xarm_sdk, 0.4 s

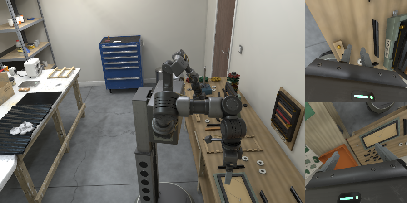R 378 -538 1279, 0 0 -100, 0 100 0, 110. L 256 650 880, 28 7 -96, 94 -23 26, 28. Base. Camera 267 -1260 2001, -21 84 -49, 97 22 -5
right.set_servo_cartesian([378.3, -537.6, 1278.9, 180.0, 0.0, -180.0])
right.set_gripper_position(850)
left.set_servo_cartesian([255.8, 649.6, 879.7, 164.7, -7.3, 78.3])
left.set_gripper_position(216)
base.move(0.0, 0.0, 0.0)

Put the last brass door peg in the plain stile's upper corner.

right.set_servo_cartesian([378.5, -537.5, 1278.9, 180.0, 0.0, -180.0])
left.set_servo_cartesian([227.5, 639.6, 863.5, 172.6, -1.6, 91.0])
